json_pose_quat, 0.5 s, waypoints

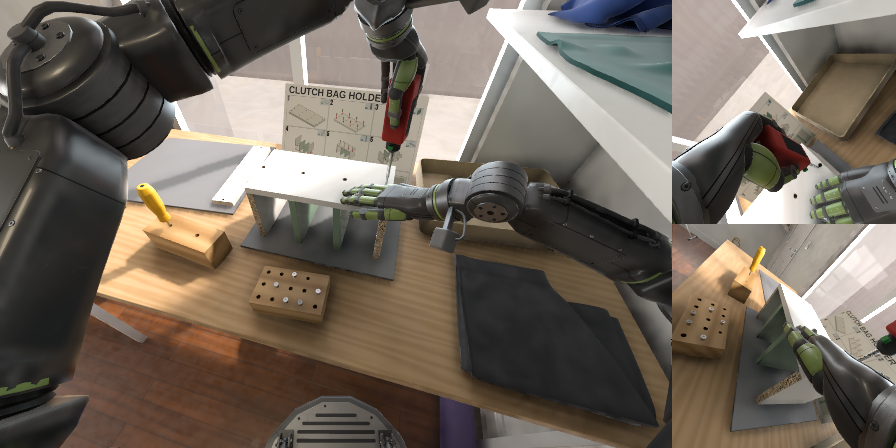R 435 -94 139, 14 16 -98, 60 77 22, 30, tips 55 104 75, 27 143 97, 4 154 101, -18 145 98, -39 121 88. L 537 -113 334, 0 -1 -100, -83 56 -1, 35, tips 19 -23 124, 20 -73 125, 4 -72 125, -12 -67 121, -27 -68 109. Base. Head 0 47. Camera 96 -1 524, 68 0 -73, 0 -100 0
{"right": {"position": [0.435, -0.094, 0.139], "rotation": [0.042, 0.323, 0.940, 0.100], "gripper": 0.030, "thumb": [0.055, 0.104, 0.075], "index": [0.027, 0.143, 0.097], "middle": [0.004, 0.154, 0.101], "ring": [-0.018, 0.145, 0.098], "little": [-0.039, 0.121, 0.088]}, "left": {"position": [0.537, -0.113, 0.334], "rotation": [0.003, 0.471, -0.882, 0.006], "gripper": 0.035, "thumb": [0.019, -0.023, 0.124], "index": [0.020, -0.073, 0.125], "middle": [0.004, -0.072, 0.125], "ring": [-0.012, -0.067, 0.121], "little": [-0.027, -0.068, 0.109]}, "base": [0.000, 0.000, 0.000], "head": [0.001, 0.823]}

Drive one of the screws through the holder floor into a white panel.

{"right": {"position": [0.431, -0.098, 0.120], "rotation": [0.017, 0.323, 0.945, 0.055], "gripper": 0.015, "index": [0.027, 0.139, 0.102], "middle": [0.006, 0.124, 0.124], "ring": [-0.017, 0.142, 0.101], "little": [-0.040, 0.123, 0.085]}, "left": {"position": [0.538, -0.112, 0.319], "rotation": [0.005, 0.470, -0.882, -0.003], "gripper": 0.020, "thumb": [0.021, -0.068, 0.103], "index": [0.020, -0.046, 0.117], "middle": [0.005, -0.058, 0.121], "ring": [-0.012, -0.062, 0.120]}, "head": [-0.001, 0.822]}
